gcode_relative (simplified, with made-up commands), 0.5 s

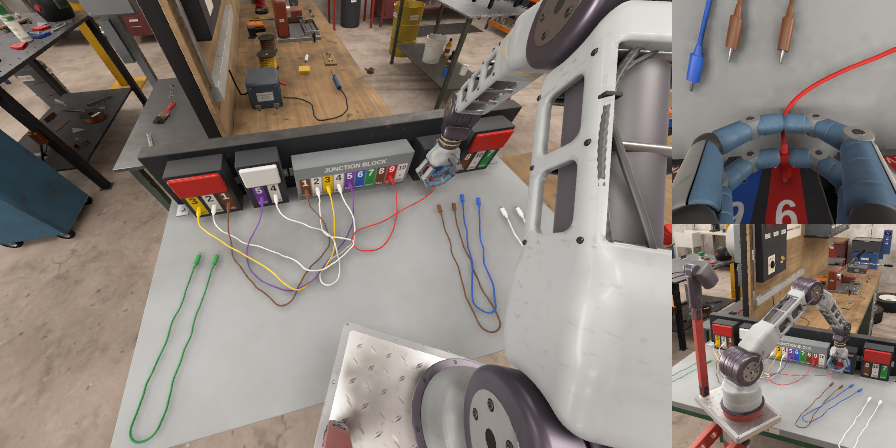R 880 47 35, -4 -2 -100, -46 89 0, 0, tips 19 -6 131, 18 6 131, -18 11 129, -18 -10 129. Base. Head 16 55. Camera 242 210 594, 55 16 -82, 28 -96 0

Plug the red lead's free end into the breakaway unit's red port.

G91 G1 X6.3 Y4.0 Z0.8 A0.3 B-0.1 C0.0 S0.3
